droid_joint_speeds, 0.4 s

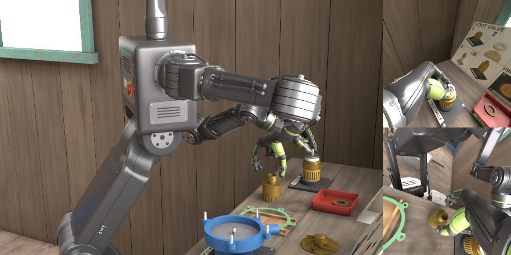R joints 88 60 -108 119 116 -58 -76, 305 -167 95, 1 1 -100, -50 86 0, 67, tips 15 6 124, 24 88 125, 6 88 125, -10 40 66, -22 39 59. L joints 29 7 -58 110 -14 -76 101, 477 -95 117, 36 -61 -71, -90 -41 -11, 0, tips 16 -35 125, 16 -56 127, 6 -45 63, -10 -43 56, -22 -42 51. Torso joints 433. Base. Camera -317 -1534 641, 26 93 -27, 96 -28 -2

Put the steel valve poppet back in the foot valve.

[0.00, -0.02, 0.02, -0.04, 0.02, -0.02, -0.01, 0.30, 0.000, 0.000, 0.000, 0.000, 0.000, 0.000, 0.000, 0.000, 0.000, 0.000, 0.000, 0.000, 0.000, 0.000, 0.000, 0.00, 0.00, 0.00, 0.00, 0.00, 0.00, 0.00, 1.00, 0.000, 0.006, 0.002, -0.001, -0.004, 0.000, 0.000, 0.000, 0.000, 0.000, 0.000, 0.000, 0.000, 0.000, 0.000, 0.000, 0.000, 0.000, 0.000]
